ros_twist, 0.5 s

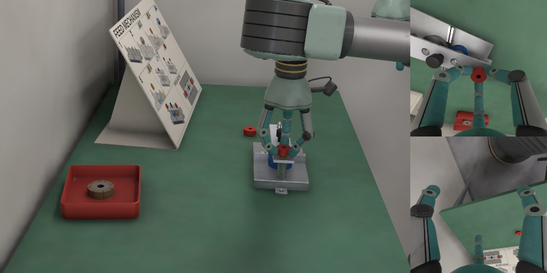R 501 -145 174, 0 0 -100, 0 100 0, 142, tips 0 -82 147, 71 41 147, -71 41 147. L 385 318 86, 0 0 -100, -98 -18 0, 25, tips 0 20 146, 17 -11 146, -18 -10 146. Base. Camera -421 1199 605, 70 -59 -39, -63 -77 3

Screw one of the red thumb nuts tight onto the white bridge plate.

right_twist: {linear: {x: 0.000, y: 0.000, z: 0.000}, angular: {x: 0.00, y: 0.00, z: 0.00}}
right_gripper: {position: 0.142}
right_thumb: {thumb_x: 0.000, thumb_y: 0.000, thumb_z: 0.000}
right_index: {index_x: 0.000, index_y: 0.000, index_z: 0.000}
right_middle: {middle_x: 0.000, middle_y: 0.000, middle_z: 0.000}
left_twist: {linear: {x: 0.000, y: 0.000, z: 0.000}, angular: {x: 0.00, y: 0.00, z: -0.27}}
left_gripper: {position: 0.033}
left_thumb: {thumb_x: 0.000, thumb_y: 0.011, thumb_z: 0.002}
left_index: {index_x: 0.011, index_y: -0.008, index_z: 0.003}
left_middle: {middle_x: -0.013, middle_y: -0.007, middle_z: 0.003}
cmd_vel: {linear: {x: 0.000, y: 0.000}, angular: {z: 0.000}}
